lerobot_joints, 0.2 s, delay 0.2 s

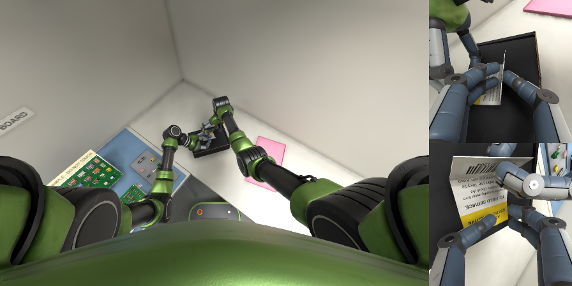R joints -19 31 59 0 -89 -89, 588 52 98, -20 61 -77, -25 72 64, 16, tips 0 -15 144, 12 18 146, -12 18 147. L joints -1 2 90 48 -100 -5, 524 34 114, 50 -70 -52, -86 -31 -41, 3, tips 0 11 145, 12 -9 147, -12 -9 146. Torso joints 777. Base. Head 0 63. Camera 95 0 903, 45 0 -89, 0 -100 0
{"right_j1.pos": -19.3, "right_j2.pos": 30.8, "right_j3.pos": 58.6, "right_j4.pos": 0.0, "right_j5.pos": -89.0, "right_j6.pos": -89.3, "right_grip.pos": 12, "right_thumb_x.pos": 0.0, "right_thumb_y.pos": -14.6, "right_thumb_z.pos": 144.0, "right_index_x.pos": 11.5, "right_index_y.pos": 18.2, "right_index_z.pos": 146.3, "right_middle_x.pos": -11.5, "right_middle_y.pos": 18.2, "right_middle_z.pos": 146.8, "left_j1.pos": -1.4, "left_j2.pos": 1.7, "left_j3.pos": 90.2, "left_j4.pos": 48.3, "left_j5.pos": -100.0, "left_j6.pos": -5.0, "left_grip.pos": 2, "left_thumb_x.pos": 0.0, "left_thumb_y.pos": 10.5, "left_thumb_z.pos": 144.5, "left_index_x.pos": 11.5, "left_index_y.pos": -9.2, "left_index_z.pos": 146.5, "left_middle_x.pos": -11.5, "left_middle_y.pos": -9.3, "left_middle_z.pos": 145.9, "t1.pos": 777.2, "forward.pos": 0.0, "left.pos": 0.0, "turn_left.pos": 0.0, "pan.pos": -0.1, "tilt.pos": 63.0}

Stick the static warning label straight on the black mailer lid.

{"right_j1.pos": -19.4, "right_j2.pos": 30.9, "right_j3.pos": 57.5, "right_j4.pos": 0.2, "right_j5.pos": -88.4, "right_j6.pos": -89.4, "right_grip.pos": 24, "right_thumb_x.pos": 0.0, "right_thumb_y.pos": -30.4, "right_thumb_z.pos": 148.1, "right_index_x.pos": 11.5, "right_index_y.pos": 18.1, "right_index_z.pos": 146.3, "right_middle_x.pos": -11.5, "right_middle_y.pos": 18.6, "right_middle_z.pos": 146.1, "left_j1.pos": -1.3, "left_j2.pos": 2.3, "left_j3.pos": 89.2, "left_j4.pos": 48.2, "left_j5.pos": -99.9, "left_j6.pos": -5.4, "left_grip.pos": 27, "left_thumb_x.pos": 0.0, "left_thumb_y.pos": 30.5, "left_thumb_z.pos": 145.3, "left_index_x.pos": 11.5, "left_index_y.pos": -21.7, "left_index_z.pos": 146.5, "left_middle_x.pos": -11.5, "left_middle_y.pos": -21.8, "left_middle_z.pos": 146.9, "t1.pos": 776.7, "forward.pos": 0.0, "left.pos": 0.0, "turn_left.pos": 0.0, "pan.pos": 0.1, "tilt.pos": 63.0}
